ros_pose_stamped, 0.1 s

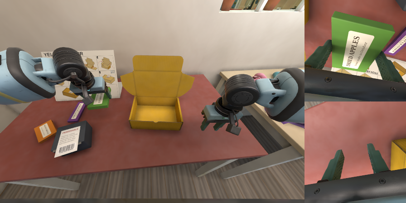R 432 -247 99, 0 1 -100, 0 100 1, 46. L 556 252 159, 34 7 -94, -18 98 1, 84. Base. Head 0 46. Camera 208 0 492, 69 0 -72, 0 -100 0
right_pose: {position: {x: 0.4316, y: -0.2469, z: 0.0993}, orientation: {x: 0.001, y: 1.000, z: 0.003, w: 0.002}}
right_gripper: {position: 0.0464}
left_pose: {position: {x: 0.5562, y: 0.2516, z: 0.1593}, orientation: {x: -0.086, y: 0.981, z: 0.022, w: 0.173}}
left_gripper: {position: 0.0838}
base: {forward: 0.0000, left: 0.0000, turn_left: 0.000}
head: {pan: 0.002, tilt: 0.803}

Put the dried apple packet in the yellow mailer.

right_pose: {position: {x: 0.4317, y: -0.2469, z: 0.1000}, orientation: {x: 0.001, y: 1.000, z: 0.003, w: 0.002}}
left_pose: {position: {x: 0.5472, y: 0.1884, z: 0.1693}, orientation: {x: -0.006, y: 0.985, z: 0.004, w: 0.174}}
left_gripper: {position: 0.0816}
base: {forward: 0.0000, left: -0.0001, turn_left: 0.000}
head: {pan: -0.001, tilt: 0.803}
